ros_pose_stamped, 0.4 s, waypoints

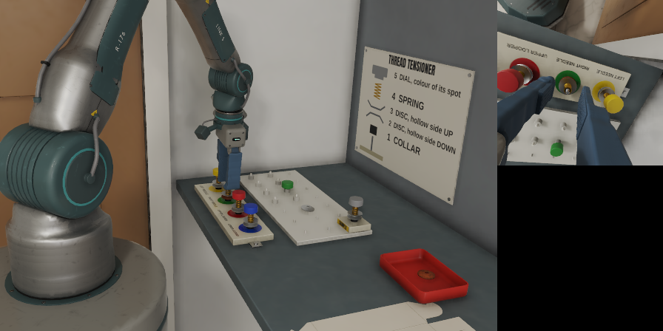R 549 -57 67, 9 8 -99, 75 65 12, 39. Base. Camera -549 -507 517, 89 32 -33, 34 -94 2
pose: {position: {x: 0.5492, y: -0.0568, z: 0.0667}, orientation: {x: 0.417, y: 0.907, z: 0.055, w: 0.026}}
gripper: {position: 0.0391}
base: {forward: 0.0000, left: 0.0000, turn_left: 0.000}

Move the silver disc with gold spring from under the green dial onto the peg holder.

pose: {position: {x: 0.5496, y: -0.0584, z: 0.0361}, orientation: {x: 0.417, y: 0.907, z: 0.055, w: 0.025}}
base: {forward: 0.0001, left: 0.0000, turn_left: 0.000}
